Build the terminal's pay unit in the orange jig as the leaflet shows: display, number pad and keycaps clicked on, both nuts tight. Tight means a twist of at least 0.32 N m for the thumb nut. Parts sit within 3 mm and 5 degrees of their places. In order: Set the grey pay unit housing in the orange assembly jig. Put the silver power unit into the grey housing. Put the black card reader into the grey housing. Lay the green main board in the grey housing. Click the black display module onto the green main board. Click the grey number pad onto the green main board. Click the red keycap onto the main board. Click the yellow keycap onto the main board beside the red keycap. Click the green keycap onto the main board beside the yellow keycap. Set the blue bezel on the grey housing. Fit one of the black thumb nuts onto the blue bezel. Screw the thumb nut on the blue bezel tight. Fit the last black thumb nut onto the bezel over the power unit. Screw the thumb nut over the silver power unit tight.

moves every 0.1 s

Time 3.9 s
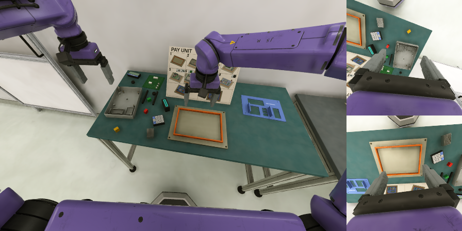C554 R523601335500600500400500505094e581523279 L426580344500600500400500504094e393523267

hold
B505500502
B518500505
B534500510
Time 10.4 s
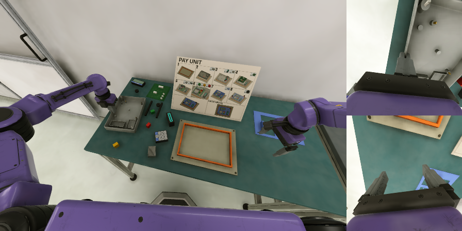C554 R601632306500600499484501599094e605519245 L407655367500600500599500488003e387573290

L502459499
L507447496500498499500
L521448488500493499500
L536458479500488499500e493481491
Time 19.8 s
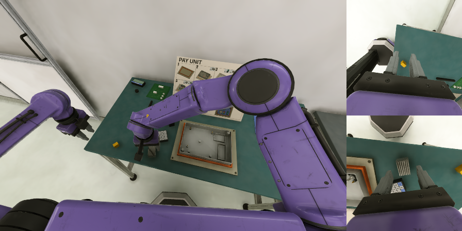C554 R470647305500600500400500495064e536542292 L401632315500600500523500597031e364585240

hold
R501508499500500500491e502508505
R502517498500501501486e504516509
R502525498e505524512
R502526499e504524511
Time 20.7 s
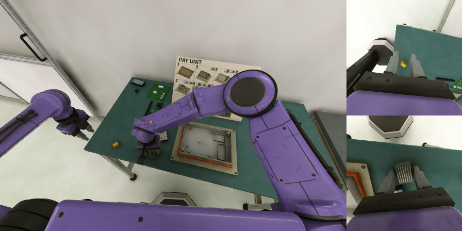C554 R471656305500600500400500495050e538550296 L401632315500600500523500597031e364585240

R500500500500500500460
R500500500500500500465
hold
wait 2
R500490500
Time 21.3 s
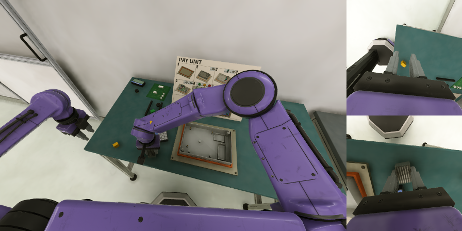C554 R471655305500600500400500495035e538551296 L401632315500600500523500597031e364585240

R501478500
R502460501500501500500
R507448501500504500500
R520450504500512500500e528466491
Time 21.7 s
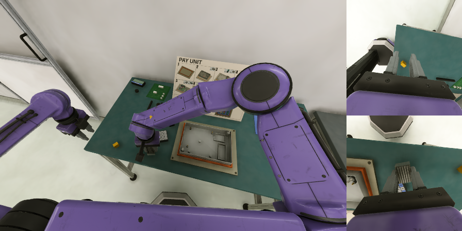C554 R471646305500600500400500496035e541545295 L401632315500600500523500597031e364585240

R537460507500522500500
R551477510500531500500
R559489512499536500500
R562496512499538499500
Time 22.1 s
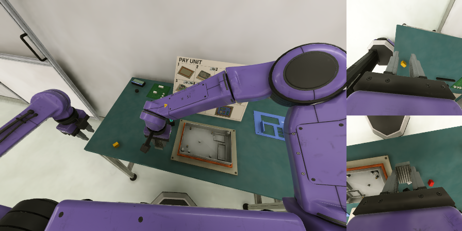C554 R485636308499600500403499524035e555536293 L401632315500600500523500597031e364585240

R563499512499538499500e545486490
R563500512500538499500e543486487
R563500512500539499500e543488485
R563500512500539499500e543490484
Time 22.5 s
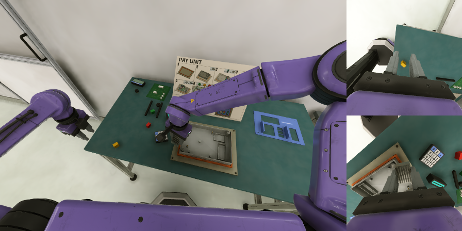C554 R504635312499600500421499562035e569532289 L401632315500600500523500597031e364585240

R563501512499539500500e542492483
R563501512499538500500
R563500512500538500500
R562500512500538499500
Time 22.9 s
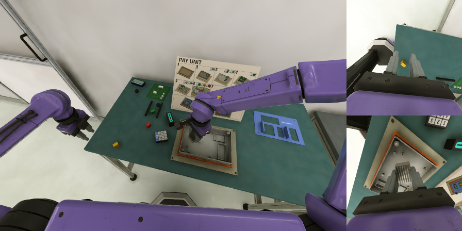C554 R524636316499600500454500589035e583530283 L401632315500600500523500597031e364585240

R562500512500539499500
R563500512499539499500
R562502512500538499500e530501478
R558511512500535499500e524504484
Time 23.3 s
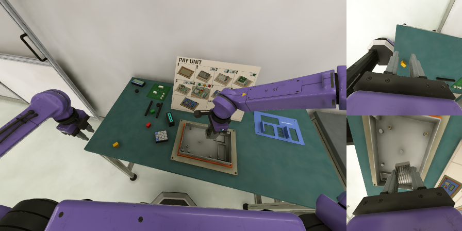C554 R544636320499600500495500600035e595530276 L401632315500600500523500597031e364585240

R550521510500531499500e516508493
R535527507500521499500
R519528504500512499500
R508523502
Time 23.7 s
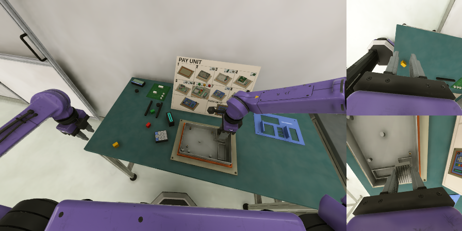C554 R557643323499600499522501597035e599532275 L401632315500600500523500597031e364585240

R502516501
hold
hold
hold
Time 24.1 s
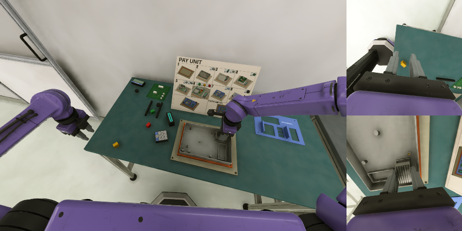C554 R557647323500600500523500597035e598534278 L401632315500600500523500597031e364585240

hold
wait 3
R500502501
R500504501
R500506501
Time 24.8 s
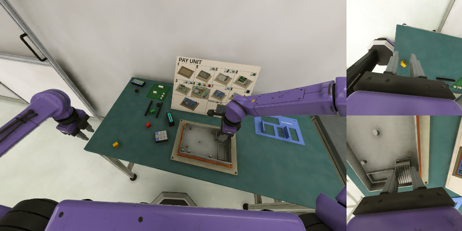C554 R557648323500600500523500597035e598535278 L401632315500600500523500597031e364585240

R500507501
R500508501
R500509500
R500509500
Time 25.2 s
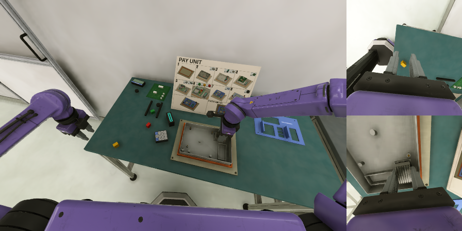C554 R557650323500600500523500597035e598536279 L401632315500600500523500597031e364585240

R500508500
R500506500
hold
hold
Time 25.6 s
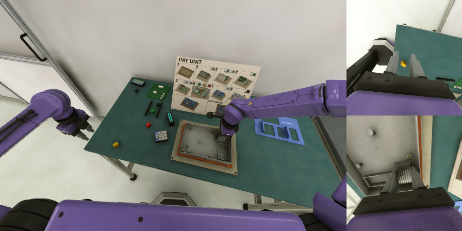C554 R557652324500600500524500597035e597537281 L401632315500600500523500597031e364585240

hold
hold
R500501500500499500510
hold
hold
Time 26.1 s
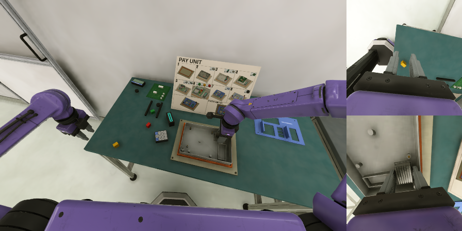C554 R557652323500600500523500597045e598537280 L401632315500600500523500597031e364585240

hold
R500500499
hold
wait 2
R500490500
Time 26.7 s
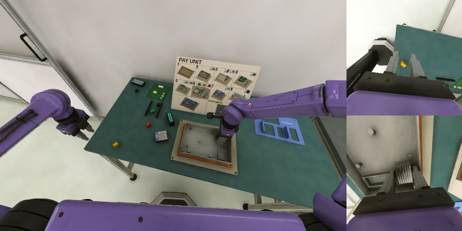C554 R557652323500600500523500597045e597537280 L401632315500600500523500597031e364585240

R499479501500501500500
R492464504500504500500
R484457507500508500503
R470464513499514500500e482484501
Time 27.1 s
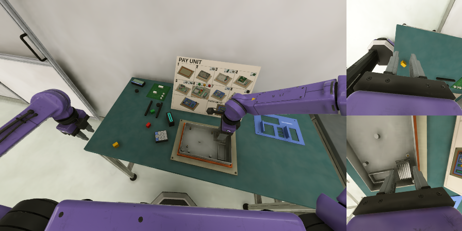C554 R555643324500600500526500597048e598533277 L401632315500600500523500597031e364585240

R459477518499519500500e470491514
R451490522499523500500e462498524
R447497524500524500503e459503527
R447499523500524500500e458506526
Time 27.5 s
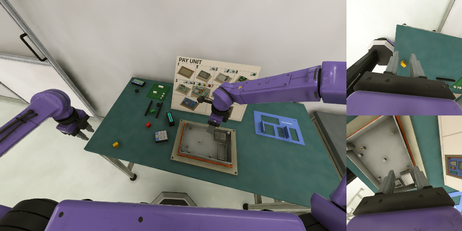C554 R542638330500600499547501588051e588531283 L401632315500600500523500597031e364585240

R447500523501524500500e457508524
R447500523501524501500e457510522
R446500523501525501503
R446500523500525501500
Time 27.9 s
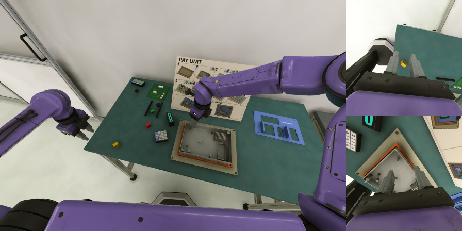C554 R525638338500600500569500573054e573534290 L401632315500600500523500597031e364585240

R447500524500525500500
R447500524500525500500
R447500524501524500503
R448501523501524500500
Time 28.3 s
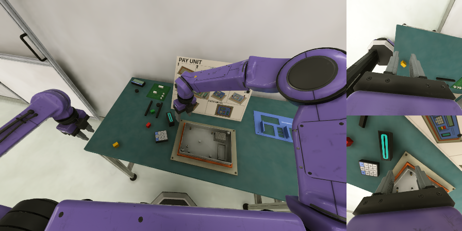C554 R508638345500600499586500551057e559540295 L401632315500600500523500597031e364585240

R451503521501522500500
R460508517501518501500
R472512512501513501500
R485513507e481513502
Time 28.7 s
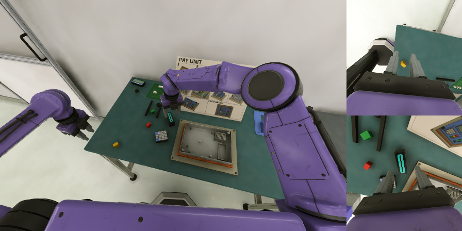C554 R494639351500600499595500531057e547548297 L401632315500600500523500597031e364585240

R494511504e489508501
R498507502501501500500e495504500
hold
hold
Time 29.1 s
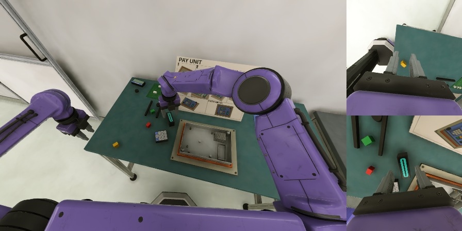C554 R492642352500600500596500528057e544550298 L401632315500600500523500597031e364585240

hold
hold
R501506501500500500494
R501513501500501500490
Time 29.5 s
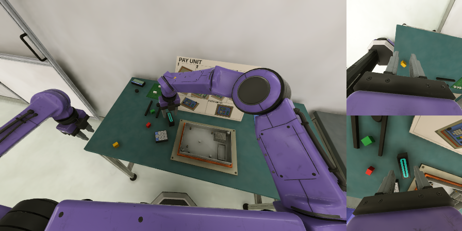C554 R492643352500600500596500528047e544550298 L401632315500600500523500597031e364585240

R501520501
R501523501500500500497
R500523501
R500521500
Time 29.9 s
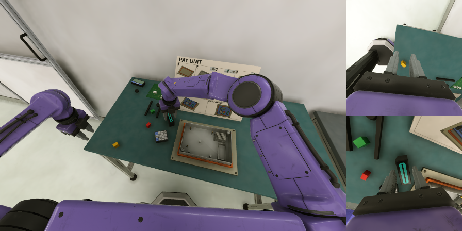C554 R492650353500600500596500528044e543554299 L401632315500600500523500597031e364585240

R500514499
hold
hold
R500501500500500500460
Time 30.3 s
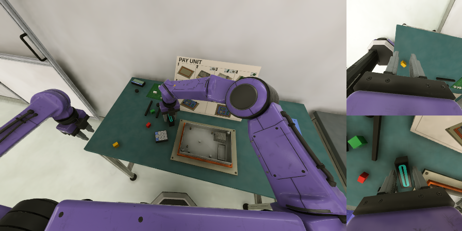C554 R492653352500600500596500528044e543557299 L401632315500600500523500597031e364585240

R500500500500500500460
R500500500500500500462
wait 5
R501490500
R501478500
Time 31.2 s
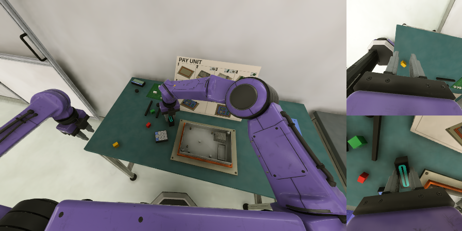C554 R492653352500600500596500528029e543557299 L401632315500600500523500597031e364585240

R502459499500501500500
R505447496500502500500e510463490
R518450485500505500500e521454486
R534461474500508500500e532450483
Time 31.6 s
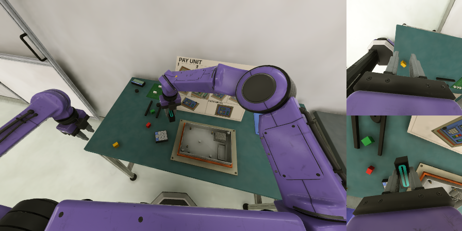C554 R494639351500600501597500526029e546546297 L401632315500600500523500597031e364585240

R547477463499511500500
R555488458499512500500
R558496455499513500500
R559499454499513500500
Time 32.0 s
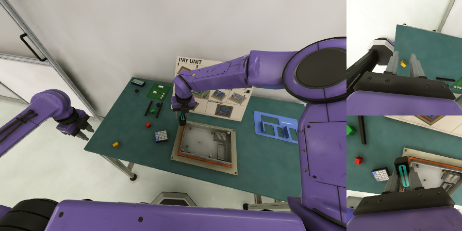C554 R510633340499600501599500514029e560532290 L401632315500600500523500597031e364585240

R558500453499514500500
R558500453499514499500e540473469
R558500453499514499500e537475466
R559500454499514499500e535477464
